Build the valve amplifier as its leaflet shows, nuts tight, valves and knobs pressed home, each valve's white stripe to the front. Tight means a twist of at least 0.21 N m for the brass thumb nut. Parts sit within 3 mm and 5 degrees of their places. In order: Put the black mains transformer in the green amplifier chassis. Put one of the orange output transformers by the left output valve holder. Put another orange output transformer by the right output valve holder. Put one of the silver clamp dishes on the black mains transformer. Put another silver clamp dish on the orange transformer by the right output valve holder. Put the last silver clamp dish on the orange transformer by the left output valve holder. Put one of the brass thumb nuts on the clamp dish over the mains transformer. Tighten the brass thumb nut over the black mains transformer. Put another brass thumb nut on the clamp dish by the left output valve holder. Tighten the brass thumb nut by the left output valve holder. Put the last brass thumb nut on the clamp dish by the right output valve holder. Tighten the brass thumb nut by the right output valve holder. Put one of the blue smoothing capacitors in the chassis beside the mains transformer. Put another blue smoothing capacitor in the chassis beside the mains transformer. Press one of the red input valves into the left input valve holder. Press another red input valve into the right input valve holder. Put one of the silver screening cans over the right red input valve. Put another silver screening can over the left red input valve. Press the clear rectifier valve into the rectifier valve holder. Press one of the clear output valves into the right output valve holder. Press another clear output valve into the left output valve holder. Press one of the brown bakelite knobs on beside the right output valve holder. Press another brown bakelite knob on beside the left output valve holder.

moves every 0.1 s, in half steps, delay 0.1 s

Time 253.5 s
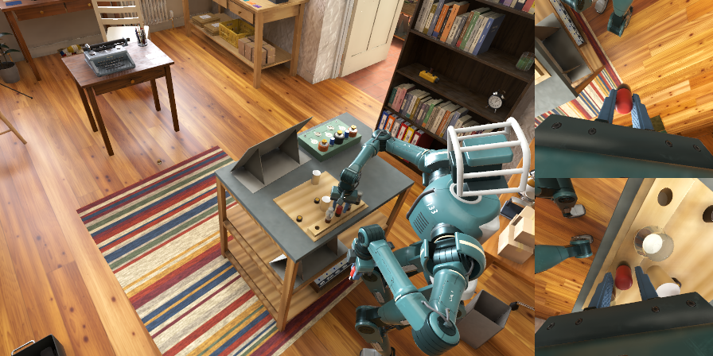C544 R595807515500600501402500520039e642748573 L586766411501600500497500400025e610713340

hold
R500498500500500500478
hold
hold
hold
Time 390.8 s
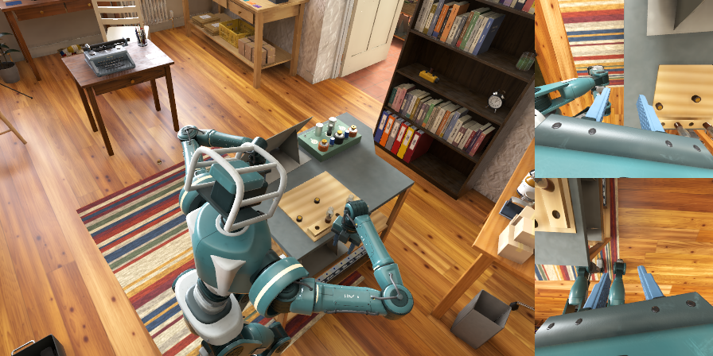C544 R581773443500600499579500439048e597731369 L499771515500600501591500541048e430729541

R499508602501506501500
R501510600503506500500
R501510600501504499500
R499510602501504499500
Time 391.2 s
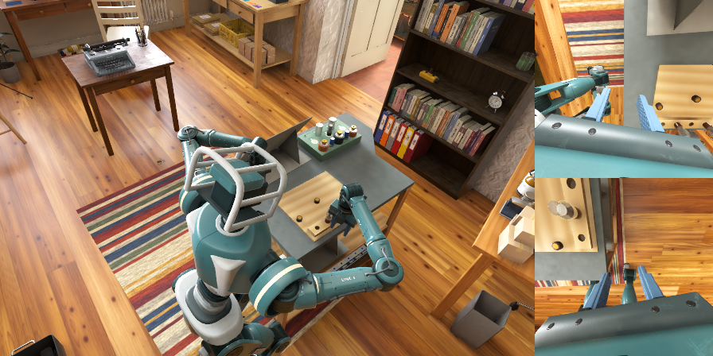C544 R582775465500600499576500435048e596730390 L499771515500600501591500541048e430729541

R499510602501506499500
R501510600503506500500
R502508599503504500500
R502510596500504500500
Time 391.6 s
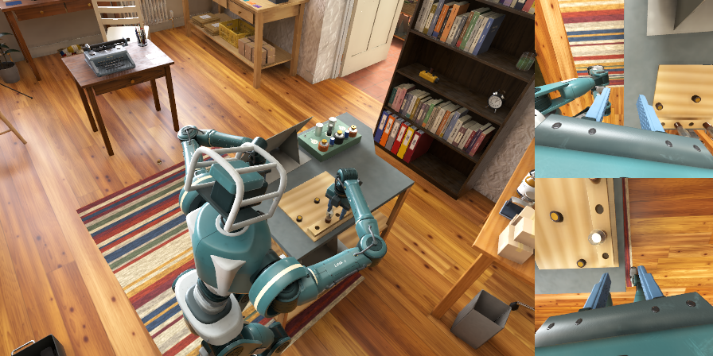C544 R582777490500600499573500432048e586730416 L499771515500600501591500541048e430729541

R500510586500504500500
R500518557503504500500
R503522527
R505516510
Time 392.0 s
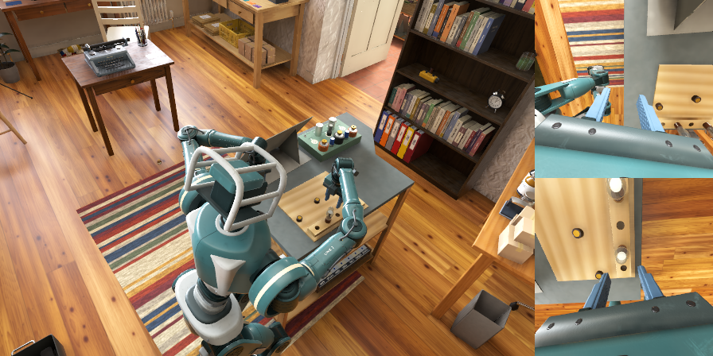C544 R582780502499600499571500430048e577730427 L499771515500600501591500541048e430729541

hold
hold
R501500499
hold
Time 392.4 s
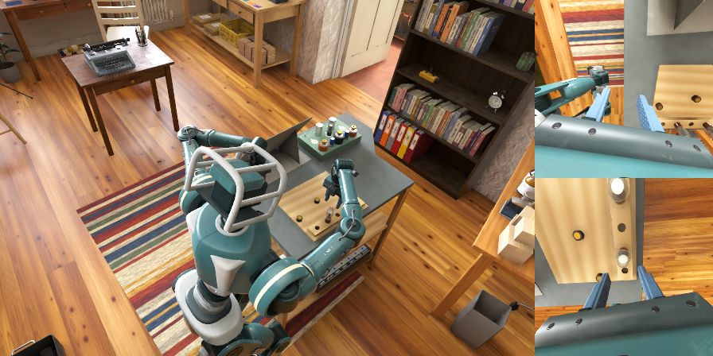C544 R582782503500600500572500430048e576731428 L499771515500600500591500541048e430729541

hold
hold
R503524503500500497500
R505548507
R505558507499500499500
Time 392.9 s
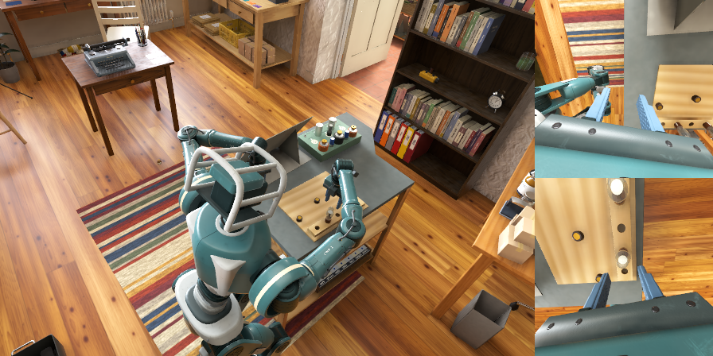C544 R583785503501600500572499430048e576734429 L499771515500600501591500541048e430729541

R504556504
R501556501
R500554500
R500546500
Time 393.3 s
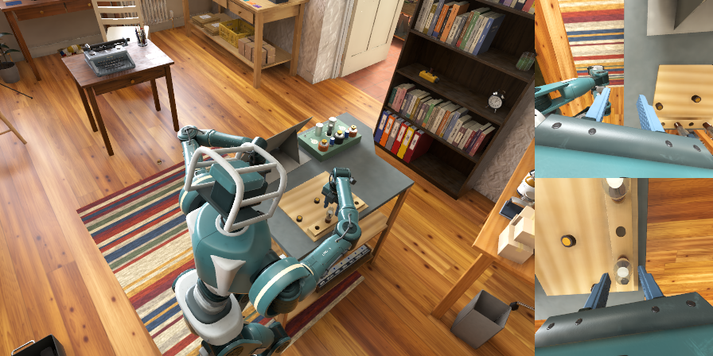C544 R584796504501600499572499430048e575738430 L499771515500600500591500541048e430729541

R500534500
R501518501
hold
R500500500
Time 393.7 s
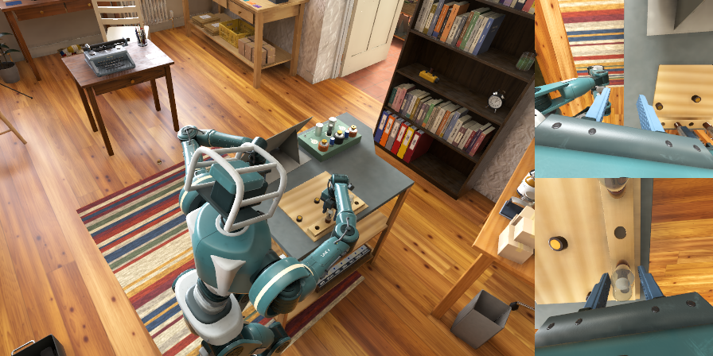C544 R584803504501600499572499430048e574742430 L499771515500600500591500541048e430729541

R499500499501500499480
hold
R500498500500500500500
hold
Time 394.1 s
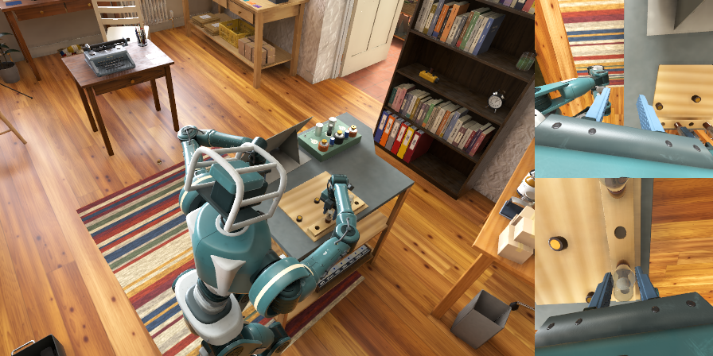C544 R584804504502600500572499430037e574742430 L499771515500600500591500541048e430729541

hold
R500500500
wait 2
R500470500499502501500
R499440499500504503500
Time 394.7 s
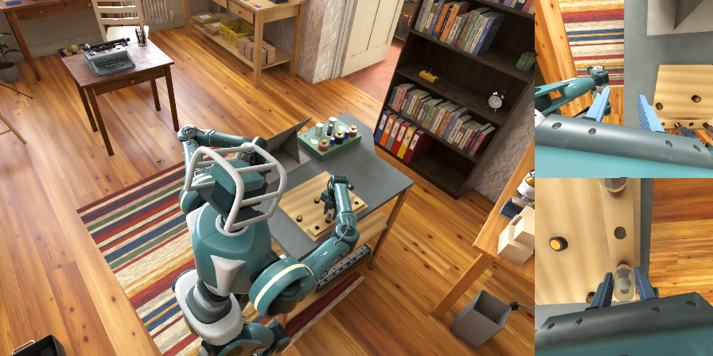C544 R584801504501600500571499430036e574741430 L499771515500600500591500541048e430729541

R499436499500504503500
R500454497499504501500
R500476500
R499492501
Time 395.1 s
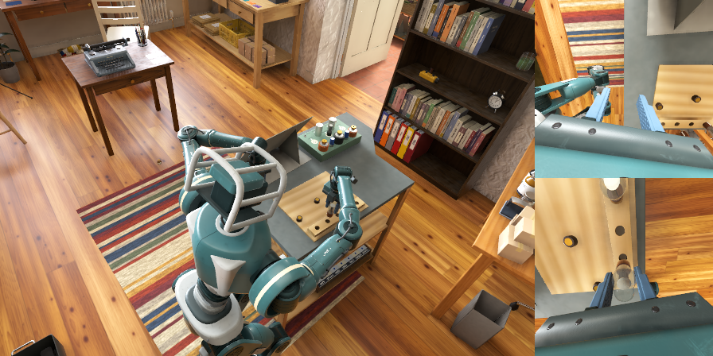C544 R584791504500600499569500428036e575736430 L499771515500600500591500541048e430729541

hold
hold
B500500499
B500500491
B500501477
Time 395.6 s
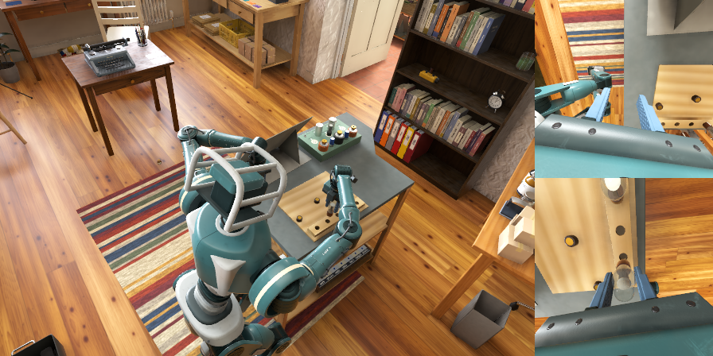C544 R584791504500600499569499428036e575736429 L499771515500600500591500540048e431729542

R501500499 B500501461
B500501448
B500501438
B500501432
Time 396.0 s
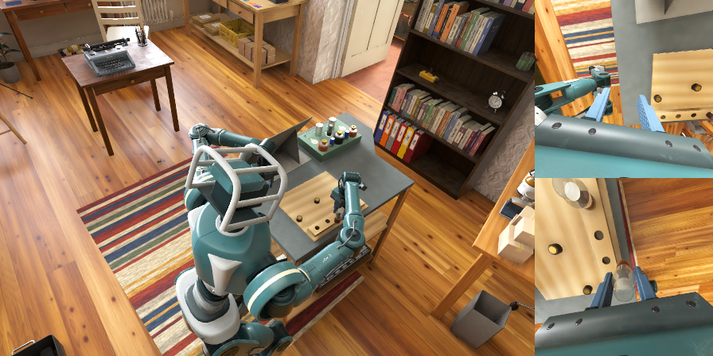C544 R592791492500600499561499421036e576736419 L509771512500600500595500531048e444729546

B499501431
B499501434
B500501441
B500501452
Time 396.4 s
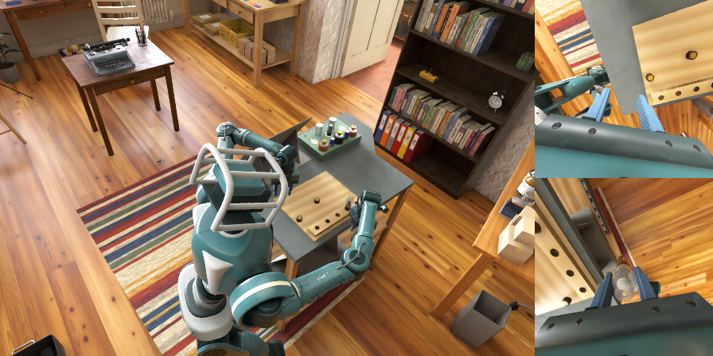C544 R607791464500600500542500409036e574736394 L530771502500600500600500508048e477729550

B500500467
B500500483
hold
hold
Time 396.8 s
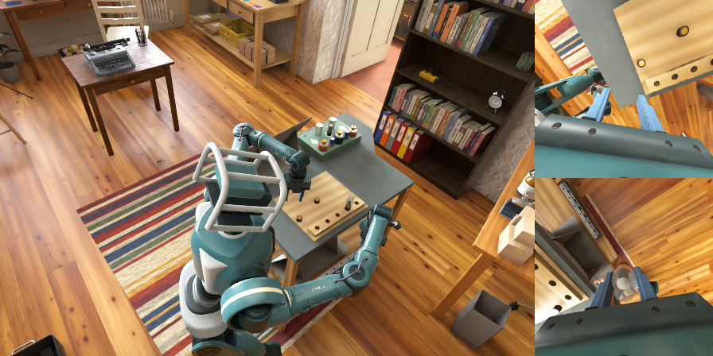C544 R611791452500600500534500406036e573736388 L538770497500600501600500500048e486729550

hold
hold
L504500501500496500500
L519504509500476500500
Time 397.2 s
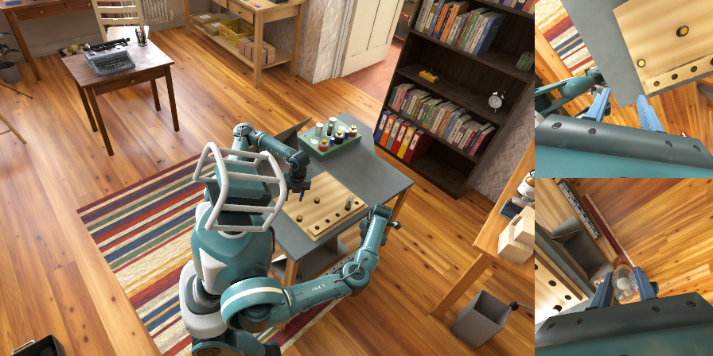C544 R610791453500600499534499406036e573736388 L538771497500600500600500500048e485729550

L538508515500452500500
L552512520500434500500
L559512524501424499500
L562512527501420499500
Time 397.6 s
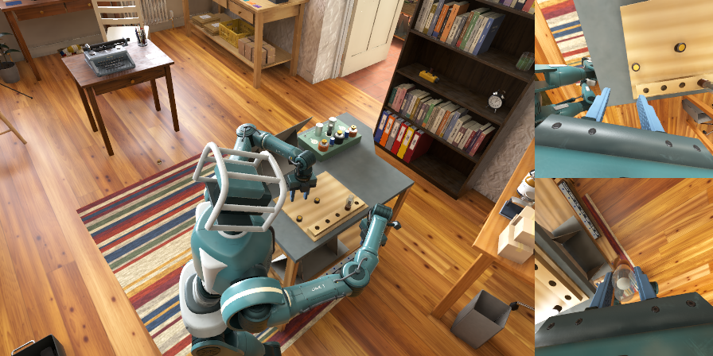C544 R610791453500600499534499406036e573736388 L545772500500600500595500531048e490730549

L562512527501418499500
L565514527501418499500e535498491
L565514527501420499500e536496490
L565510527501420499500e538500488
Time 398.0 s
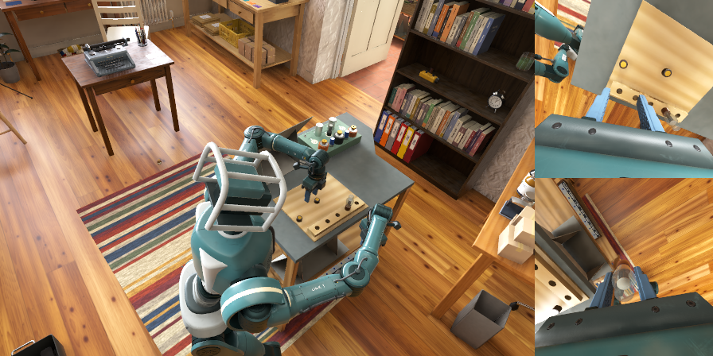C544 R610791453500600499534499406036e573736388 L559775505499600500559500580048e498730547

L564512525501418499500e540500485
L564512525501418499500
L562512527501418499500
L562512527501418499500
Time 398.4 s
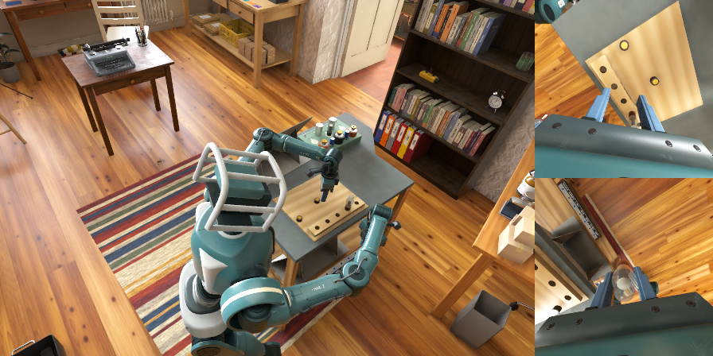C544 R611791453500600499534499406036e573736388 L575778512499600500494500600048e509730542

L564512525501420499500
L564512525503420497500
L564514525503418497500
L564514525501418499500
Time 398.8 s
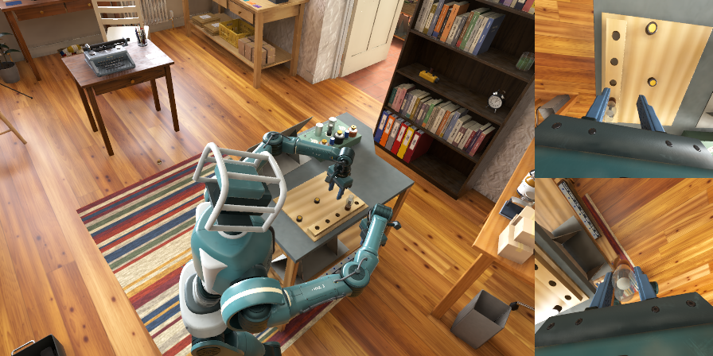C544 R611791453500600499534499406036e573736388 L589780517499600500437500578048e519731536

L564512525501420499500
L561510525501422499500
L555512523501430499500
L540514515501448499500
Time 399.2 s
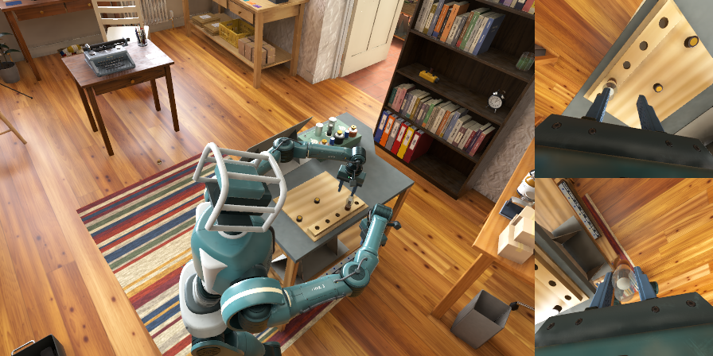C544 R611791453500600499534499406036e573736388 L601783521499600499406499535048e527732530

L525514509501468499500
L512508505501486499500
hold
hold
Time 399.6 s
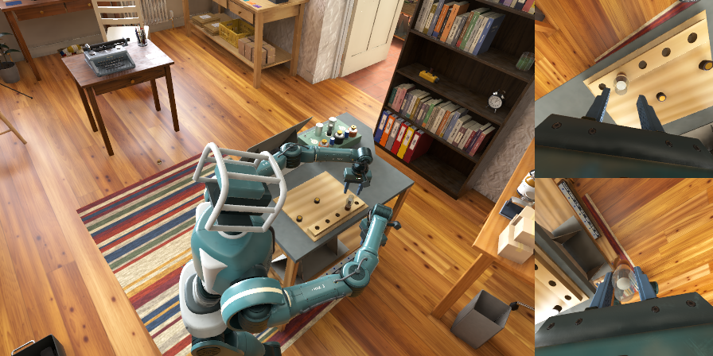C544 R610791453500600499534499406036e573736388 L608785524500600500400500508048e533733524

hold
hold
L500500500
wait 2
L504524498
L508548497500500497500
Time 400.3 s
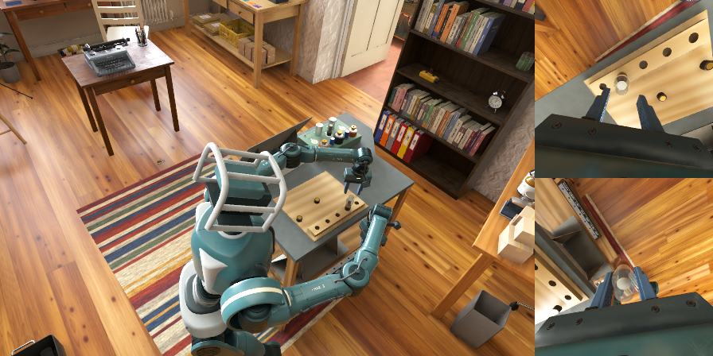C544 R610791453500600499534499406036e573736388 L608787524500600500400500509048e533734524

L506562497
L501562499
L500552500
L500540500
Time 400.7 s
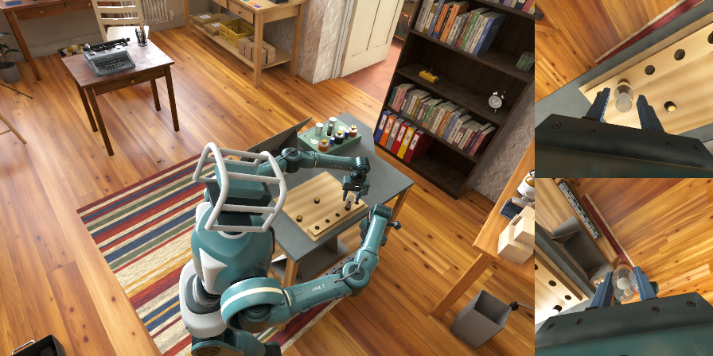C544 R610791453500600499534499406036e573736388 L609800523501600500400501509048e533740523

L500522500
hold
hold
L500500500500500500481
hold
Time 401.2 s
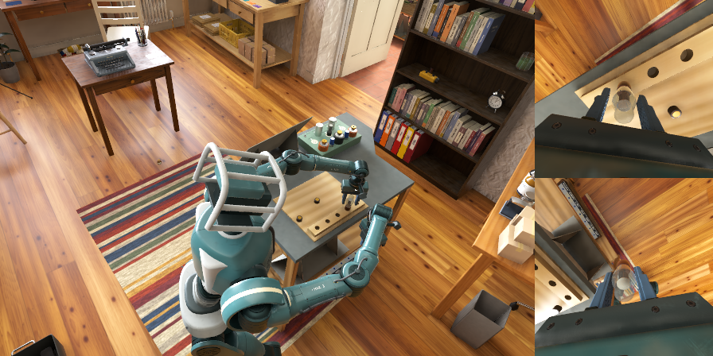C544 R610791453500600499534499406036e573736388 L609803523501600500400501509047e534741522

hold
hold
hold
hold
R487490475 L499470499
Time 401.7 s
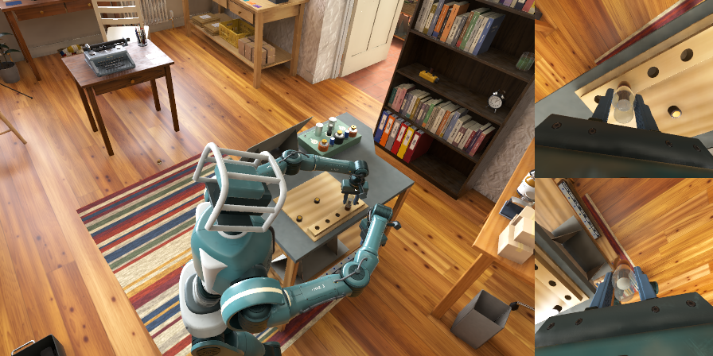C544 R610791453500600499534499406036e573736388 L609803523501600500400501509036e534741522

R476482446 L493442496
R468474422 L465434485e464466540
R460470413 L435444473e438466560
R456468409 L416454470e428476562
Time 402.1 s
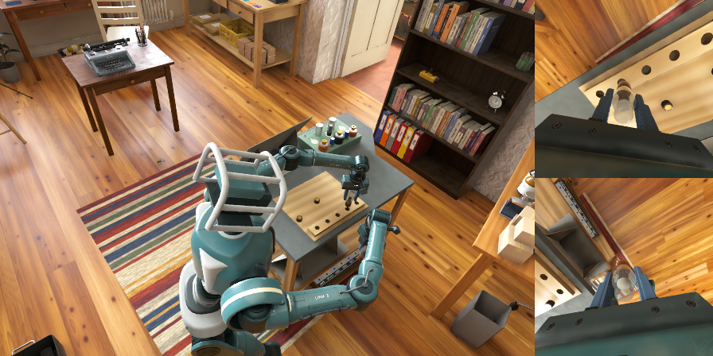C544 R606788443500600500534500406036e576735374 L606793522501600500400501509036e530736527

R457470407 L410458465
R459470406 L410460465
R457470407 L410458465
R457470407 L410458465
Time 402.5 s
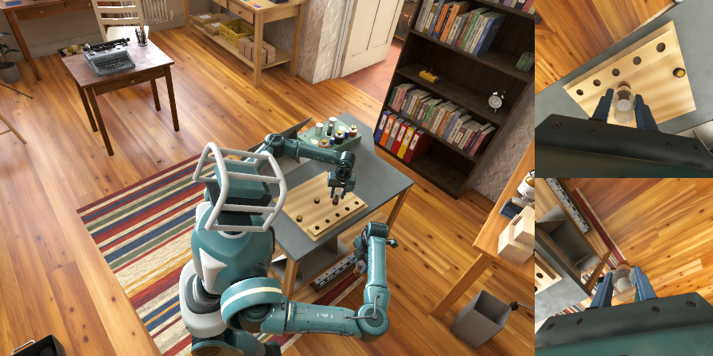C544 R596781424500600500534500406036e577732351 L587784515502600500400502509036e515732539

R457470407 L410458465
R459470409500500500500 L410458465
R460470407 L410460465
R457468407 L412458463
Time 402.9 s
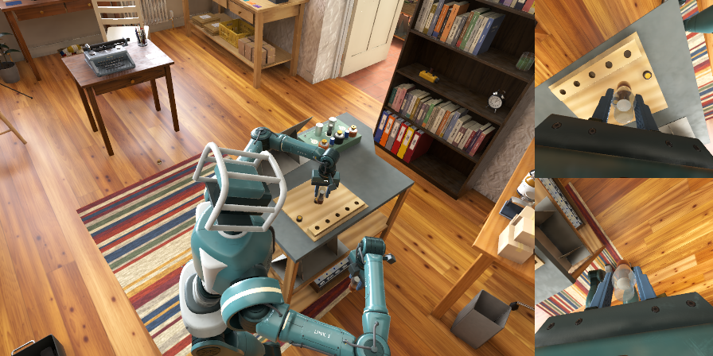C544 R586774402500600500534500406036e569730327 L565774507501600500400501509036e499729546

R457470407 L412460463497500503500
R457470407 L416460467e458486508
R459470409 L422464470e458484508
R460472413 L441472476
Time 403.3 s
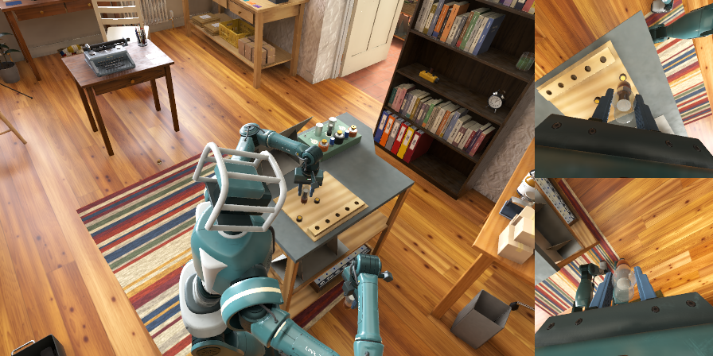C544 R576768383500600501534501406036e557729309 L546765500501600500400501509036e489727549

R464476421 L461482484
R471482439 L483492492
R482486460
R492492479
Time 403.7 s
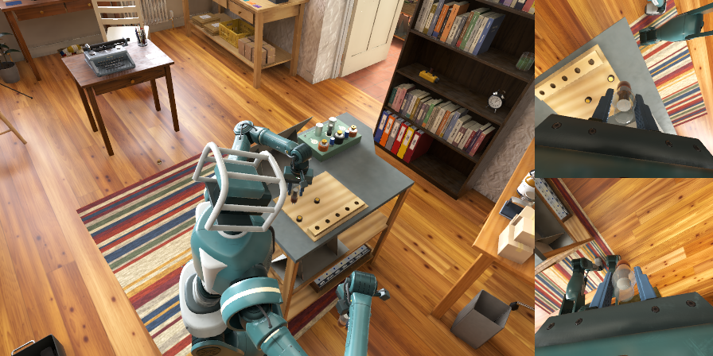C544 R569763368500600501534501406036e545728298 L538762498500600500400500509036e487726549

L500500500
hold
R500500500
hold
B498501498
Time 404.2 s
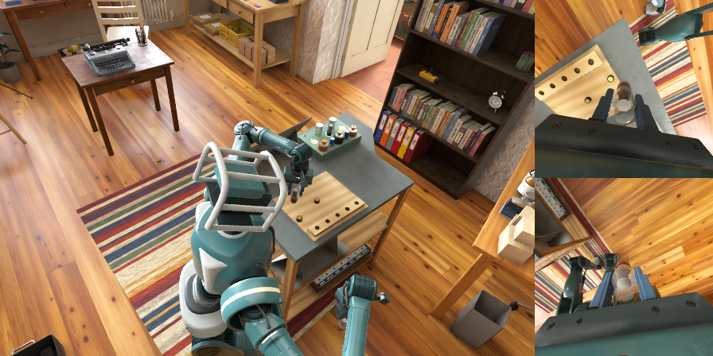C544 R568762366500600500534500406036e545728298 L538762498500600499400500509036e487726549

B495502495
B491504491
B488506488
B484507484
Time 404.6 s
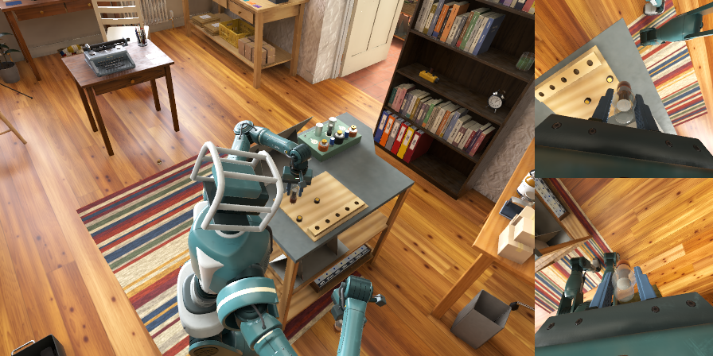C544 R563762365499600500532501405036e538728297 L537762497500600499401500511036e486726550

B481509480
B477510476
B474512473
B471514470
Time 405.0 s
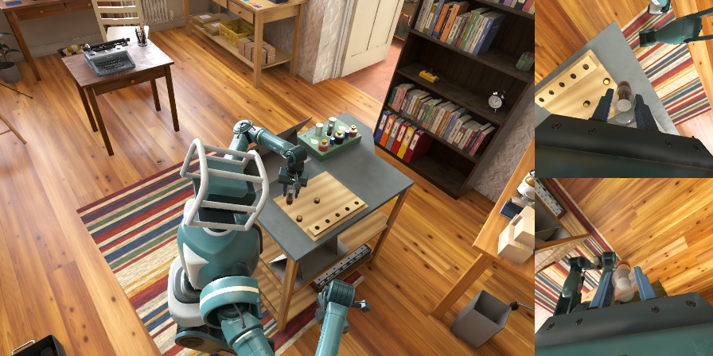C544 R551762361500600500526500403036e525728295 L533762495500600499401500517036e486726550

B468516467
B465517463
B462518460
B459520457
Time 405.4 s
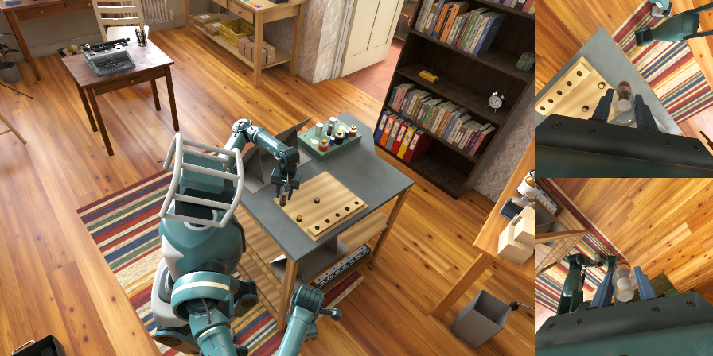C544 R530762358500600500516501401036e498728295 L526762492500600499404500528036e485726552

B456521454
B454523451
B452524448
B449525446
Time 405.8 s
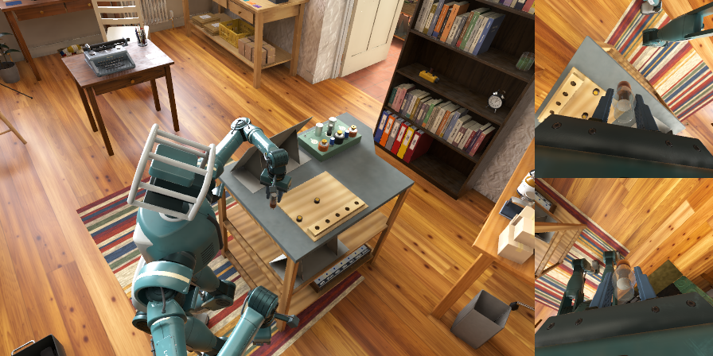C544 R500762356500600501501501400036e461728298 L515762490500600500409500541036e483726555

B446527444
B444528442
B443529439
B442530437
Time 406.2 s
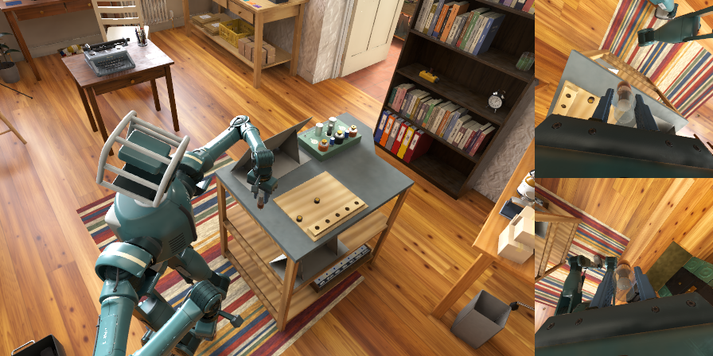C544 R459762360500600501482501402036e404728313 L500762489500600500419500558036e482726559

B440531436
B438532434
B436532433
B435533431
